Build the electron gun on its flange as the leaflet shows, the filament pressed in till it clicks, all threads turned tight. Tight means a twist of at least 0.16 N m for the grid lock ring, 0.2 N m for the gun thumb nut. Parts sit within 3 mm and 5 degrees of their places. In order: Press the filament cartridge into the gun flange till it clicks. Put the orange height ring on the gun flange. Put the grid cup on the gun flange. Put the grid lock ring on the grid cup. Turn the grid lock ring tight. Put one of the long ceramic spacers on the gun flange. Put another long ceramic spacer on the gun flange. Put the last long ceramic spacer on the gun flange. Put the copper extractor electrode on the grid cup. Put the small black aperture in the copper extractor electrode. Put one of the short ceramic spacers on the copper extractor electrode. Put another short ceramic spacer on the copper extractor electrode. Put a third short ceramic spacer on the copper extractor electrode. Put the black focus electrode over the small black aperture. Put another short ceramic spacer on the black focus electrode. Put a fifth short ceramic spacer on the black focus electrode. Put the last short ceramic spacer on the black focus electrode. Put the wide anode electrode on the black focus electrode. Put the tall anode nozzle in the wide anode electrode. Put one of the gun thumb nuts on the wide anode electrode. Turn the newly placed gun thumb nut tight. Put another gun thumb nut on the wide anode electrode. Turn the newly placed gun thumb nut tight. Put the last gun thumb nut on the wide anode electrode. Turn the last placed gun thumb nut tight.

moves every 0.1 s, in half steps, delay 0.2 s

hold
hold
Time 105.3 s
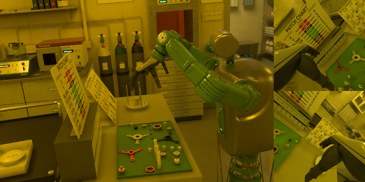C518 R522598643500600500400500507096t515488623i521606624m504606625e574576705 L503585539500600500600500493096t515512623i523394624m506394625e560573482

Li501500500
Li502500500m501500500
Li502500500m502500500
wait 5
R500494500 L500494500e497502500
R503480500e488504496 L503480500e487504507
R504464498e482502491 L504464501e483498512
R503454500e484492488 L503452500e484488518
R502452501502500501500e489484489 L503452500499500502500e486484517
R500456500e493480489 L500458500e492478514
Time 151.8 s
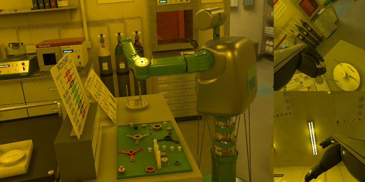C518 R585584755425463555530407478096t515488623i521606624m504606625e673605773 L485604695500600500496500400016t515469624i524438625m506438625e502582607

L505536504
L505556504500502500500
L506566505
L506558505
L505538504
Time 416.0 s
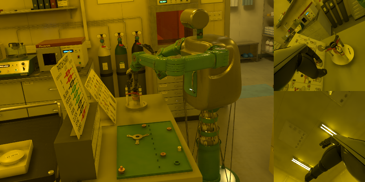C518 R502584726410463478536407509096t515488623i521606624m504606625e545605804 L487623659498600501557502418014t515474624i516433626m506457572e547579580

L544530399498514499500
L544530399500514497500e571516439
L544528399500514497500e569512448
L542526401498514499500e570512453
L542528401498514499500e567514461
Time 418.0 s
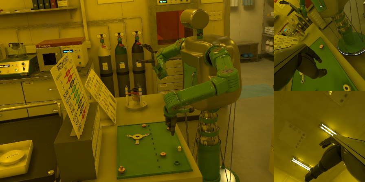C518 R502584726410463478536407509096t515488623i521606624m504606625e545605804 L533652552500600500512501401014t515474624i516433626m506457574e596589551

L516512464498506499500
L505506484
hold
L500500500
hold
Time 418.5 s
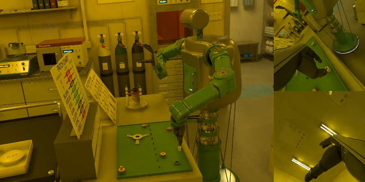C518 R502584726410463478536407509096t515488623i521606624m504606625e545605804 L538655541500600500506500400014t515474624i516433626m506457574e593590552

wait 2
L497510500
L497522500
L499534502
L500538500
L501530498
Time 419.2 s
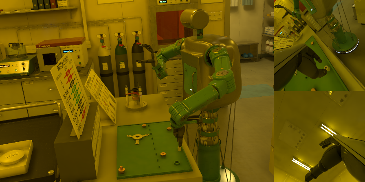C518 R502584726410463478536407509096t515488623i521606624m504606625e545605804 L538659541500600500506500400014t515474624i516433626m506457574e591592552

L498520499
hold
L500502500
hold
hold
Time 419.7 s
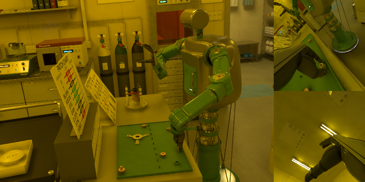C518 R502584726410463478536407509096t515488623i521606624m504606625e545605804 L538664541500600500506500400014t515474624i516433626m506457574e590594553

Lt500497500i499504500
Lt500495500i500506500
Lt500495500i500507500
Lt500495500i501507500
Lt500496500i501507500
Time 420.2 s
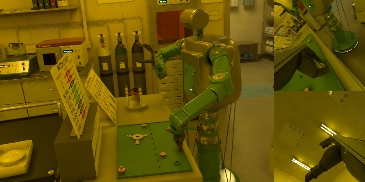C518 R502584726410463478536407509096t515488623i521606624m504606625e545605804 L538664541500600500506500400007t515470624i516438626m506457574e590594553

Lt500495500i500504500
Lt500496499i500506498
Lt501492497i502510496m500500497
Lt501488496i502513495
L500498500m500500497
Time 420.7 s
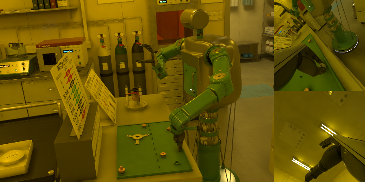C518 R502584726410463478536407509096t515488623i521606624m504606625e545605804 L538664541500600500506500400004t515468625i516442626m506457574e590594553

L499484504t502486496i502512496m500500497
L497468513500498500500m500500497
L487460546500494500500m500500497
L478462580500492500500
L473466599500490500500t502488496m500500497
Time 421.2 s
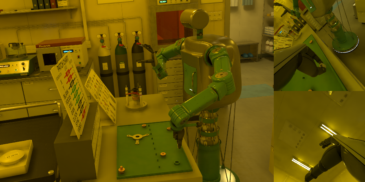C518 R502584726410463478536407509096t515488623i521606624m504606625e545605804 L537659545500600500508500400003t515467624i516443626m506457569e594591551

L472470603500490500500e519482495
L471470605502490501500e510486497
L471470605502488501500m500500497e498490499
L471470605503488500500
L471470605503488500500
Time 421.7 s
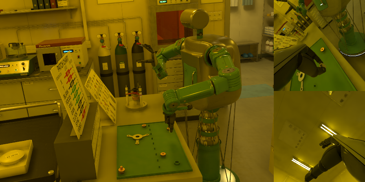C518 R502584726410463478536407509096t515488623i521606624m504606625e545605804 L529650572500600499517499402003t515467624i516442626m507457565e598587550

L471470605502490501500m500499499
L472470603502490501500
L472470603500488500500
L472470603500488500500e453494511
L471470605502490501500e445492515
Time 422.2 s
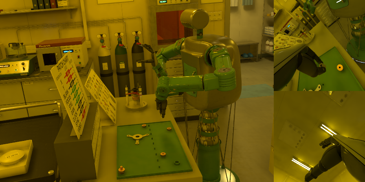C518 R502584726410463478536407509096t515488623i521606624m504606625e545605804 L521642603500600499528499404003t515467624i516442626m507456563e591588552

L472470603502490501500e438494520
L472472603503490500500e435494525
L472470603503488500500
L472470603500488500500
L472470603500488500500
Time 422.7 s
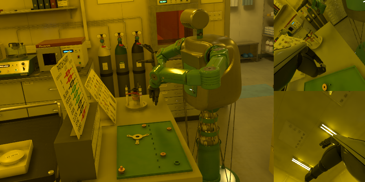C518 R502584726410463478536407509096t515488623i521606624m504606625e545605804 L514634628501600500537500407003t515467624i516442626m507456563e574585558

L472470603502490501500
L472470603502490501500
L472470603500488500500e428474566
L472470603500488500500t503488497m500499500e432470571
L471472605500488503500
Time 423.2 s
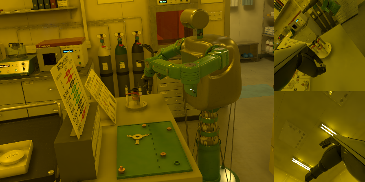C518 R502584726409463478536407509096t515488623i521606624m504606625e545605804 L506626655501600499546499411003t515467624i516442626m507456563e553581573

L471478605502490501500
L471482605502490501500
L473488606502488501500
L471496607502488501500e462486600
L471502605500490503500
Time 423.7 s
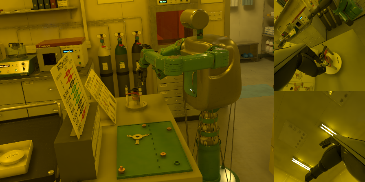C518 R502584726409463478536407509096t515488623i521606624m504606625e545605804 L498621687501600500556499417004t516467624i516442626m507455563e538576596

L473506599500490503500
L475508587502490501500
L480506564
L487504539502496501500
L495502516
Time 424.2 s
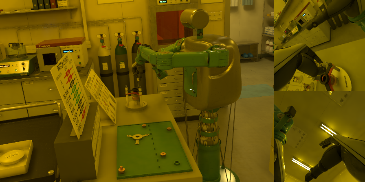C518 R502584726409463478536407509096t515488623i521606624m504606625e545605804 L492622708501600500562499421004t516467624i516442626m507455563e532576621

hold
hold
L498502499500500503500
hold
L500504500500500503500
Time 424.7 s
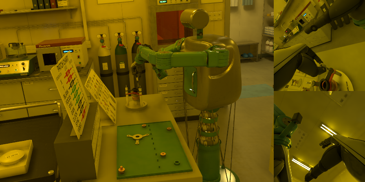C518 R502584726410463478536407509096t515488623i521606624m504606625e545605804 L491622710499600500563501422004t516467624i516442626m507455563e532576623

L501504498500500503500
L501508498
L498510499
L498512499
L500512500
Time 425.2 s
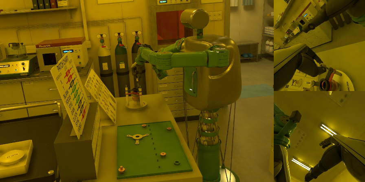C518 R502584726410463478536407509096t515488623i521606624m504606625e545605804 L491624710498600500563501422004t516467624i516442626m507455563e532577622

L500508500
hold
hold
hold
hold
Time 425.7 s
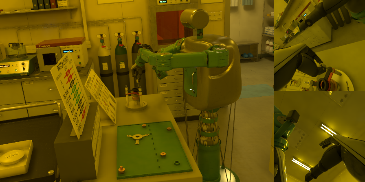C518 R502584726410463478536407509096t515488623i521606624m504606625e545605804 L491626710498600500563501422004t516467624i516442626m507455563e532578622

L502512501502500501500
L502524501e500506497
L500532500
L500534500
L500528500
L500518500
